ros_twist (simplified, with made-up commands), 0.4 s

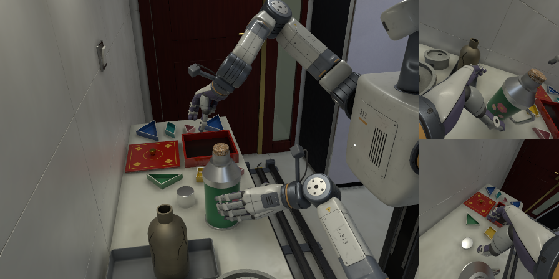R 551 -239 301, 33 7 -94, 17 -98 -1, 72, tips 15 4 124, 24 90 125, 7 91 125, -10 41 66, -21 39 60. L 463 -17 185, 24 -83 -50, -96 -28 0, 96, tips 15 25 115, 21 -119 116, 4 -119 117, -13 -120 114, -28 -116 93. Base. Camera 637 697 750, -11 -87 -48, -99 15 -4

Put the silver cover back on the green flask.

right_twist: {linear: {x: 0.040, y: -0.078, z: -0.003}, angular: {x: 0.13, y: -0.24, z: 1.55}}
right_gripper: {position: 0.073}
right_thumb: {thumb_x: 0.000, thumb_y: 0.000, thumb_z: 0.000}
right_index: {index_x: 0.000, index_y: 0.000, index_z: 0.000}
right_middle: {middle_x: 0.000, middle_y: 0.000, middle_z: 0.000}
right_ring: {ring_x: 0.000, ring_y: 0.000, ring_z: 0.000}
right_little: {little_x: 0.000, little_y: 0.000, little_z: 0.000}
left_twist: {linear: {x: 0.000, y: 0.000, z: 0.000}, angular: {x: 0.00, y: 0.00, z: 0.00}}
left_gripper: {position: 0.096}
left_thumb: {thumb_x: 0.000, thumb_y: 0.000, thumb_z: 0.000}
left_index: {index_x: 0.000, index_y: 0.000, index_z: 0.000}
left_middle: {middle_x: 0.000, middle_y: 0.000, middle_z: 0.000}
left_ring: {ring_x: 0.000, ring_y: 0.000, ring_z: 0.000}
left_little: {little_x: 0.000, little_y: 0.000, little_z: 0.000}
cmd_vel: {linear: {x: 0.000, y: 0.000}, angular: {z: 0.000}}
